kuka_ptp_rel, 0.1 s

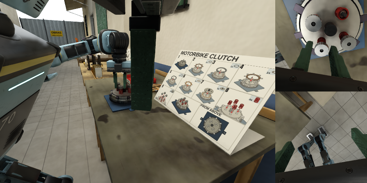R joints 159 65 -91 111 -61 114 -107, 398 -338 253, 0 0 -100, -35 -94 0, 110. L joints 135 51 -90 119 103 -95 143, 440 215 99, 0 0 -100, 96 -27 0, 32. Torso joints 338. Base. Camera 389 -398 307, 21 91 -36, 98 -22 1

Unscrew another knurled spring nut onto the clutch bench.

R: PTP_REL {A1 0.26, A2 -0.07, A3 0.14, A4 -0.16, A5 0.17, A6 0.23, A7 0.04}
L: PTP_REL {A1 0.16, A2 0.10, A3 0.35, A4 0.04, A5 0.27, A6 -0.17, A7 -12.03}
SET_torso({t1 -1.9})
